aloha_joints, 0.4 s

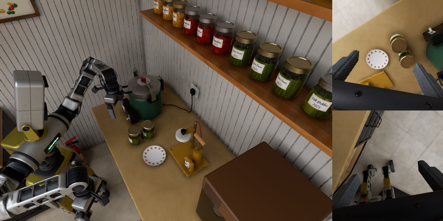R joints 138 33 -122 75 -52 98 -146, 477 -223 1212, 0 0 -100, 0 -100 0, 110. L joints -27 139 59 91 -46 105 -134, 376 229 1272, 0 0 -100, -5 100 0, 104. Torso joints 431. Camera 825 -435 2014, -19 68 -71, 97 26 -1
[-0.464, 2.423, 1.034, 1.589, -0.797, 1.837, -2.339, 0.95, 2.401, 0.571, -2.127, 1.317, -0.913, 1.709, -2.544, 1.00, 0.431]

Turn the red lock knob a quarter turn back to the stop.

[-0.340, 2.320, 0.878, 1.604, -0.859, 1.839, -1.981, 0.84, 2.401, 0.570, -2.126, 1.317, -0.913, 1.709, -2.543, 1.00, 0.431]
